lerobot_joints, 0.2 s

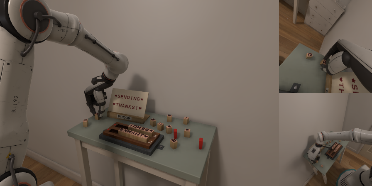R joints -28 16 102 22 71 -117, 464 365 852, 1 -1 -100, -25 97 -1, 6, tips 21 47 176, 22 87 178, 9 62 98, -14 58 88, -30 57 79. Torso joints 352. Base. Camera 115 -397 1238, 60 73 -33, 77 -64 -3
{"j1.pos": -28.0, "j2.pos": 16.1, "j3.pos": 101.7, "j4.pos": 22.2, "j5.pos": 70.6, "j6.pos": -117.1, "grip.pos": 5, "thumb_x.pos": 21.1, "thumb_y.pos": 46.7, "thumb_z.pos": 176.3, "index_x.pos": 22.0, "index_y.pos": 86.5, "index_z.pos": 177.6, "middle_x.pos": 9.4, "middle_y.pos": 62.3, "middle_z.pos": 98.4, "ring_x.pos": -13.9, "ring_y.pos": 58.0, "ring_z.pos": 87.6, "little_x.pos": -30.3, "little_y.pos": 56.5, "little_z.pos": 79.4, "t1.pos": 352.2, "forward.pos": 0.0, "left.pos": 0.0, "turn_left.pos": 0.0}

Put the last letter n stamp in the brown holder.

{"j1.pos": -27.9, "j2.pos": 15.0, "j3.pos": 101.5, "j4.pos": 21.5, "j5.pos": 71.4, "j6.pos": -115.9, "grip.pos": 0, "thumb_x.pos": 22.1, "thumb_y.pos": 57.3, "thumb_z.pos": 173.8, "index_x.pos": 23.0, "index_y.pos": 77.0, "index_z.pos": 175.2, "middle_x.pos": 9.4, "middle_y.pos": 62.3, "middle_z.pos": 94.5, "ring_x.pos": -13.9, "ring_y.pos": 58.9, "ring_z.pos": 83.9, "little_x.pos": -29.8, "little_y.pos": 57.5, "little_z.pos": 76.4, "t1.pos": 352.3, "forward.pos": 0.0, "left.pos": 0.0, "turn_left.pos": 0.0}
